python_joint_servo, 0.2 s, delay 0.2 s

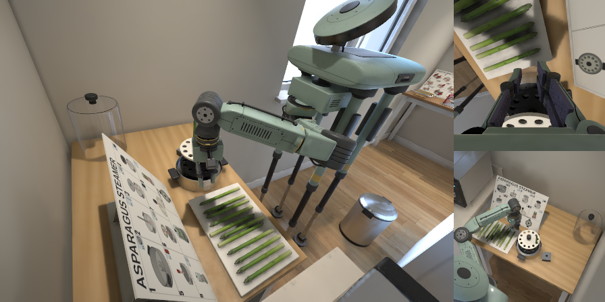R joints -63 106 77 95 -109 -103 71, 705 119 959, -6 -1 -100, 96 -28 -6, 26. Torso joints 604. Base. Camera 925 543 1423, -45 -67 -59, -87 47 12
arm.servo_j([-1.108, 1.843, 1.351, 1.654, -1.907, -1.804, 1.246])
arm.gripper.move(0.026)
torso.move(0.604)
base.move(0.000, 0.000, 0.000)

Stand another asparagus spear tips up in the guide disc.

arm.servo_j([-1.114, 1.801, 1.385, 1.664, -1.859, -1.779, 2.122])
